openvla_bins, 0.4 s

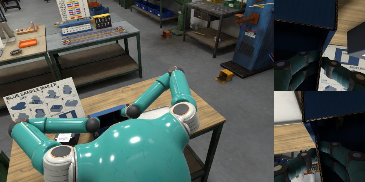R -73 130 1180, -25 10 96, -95 18 -26, 0, tips 0 -9 145, 12 5 146, -12 7 146. L -274 189 1122, -25 10 96, -89 38 -27, 0, tips 0 8 145, 12 -6 146, -12 -7 146. Base. Camera 1739, -7 -80 -59

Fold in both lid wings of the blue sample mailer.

129 133 130 138 125 132 1 128 128 128 128 128 128 128 128 128 129 133 129 138 125 132 0 128 128 128 128 128 128 128 128 128 128 128 128
